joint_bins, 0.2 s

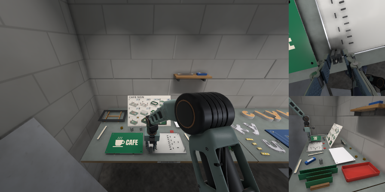R joints -45 41 7 99 -9 38 22, 362 406 54, 4 3 -100, 60 -80 0, 32. Torso joints 378. Base. Head 37 29. Camera -7 189 721, 70 52 -49, 60 -80 0

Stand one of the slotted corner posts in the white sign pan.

128 128 128 128 128 128 128 59 128 128 128 128 128 128
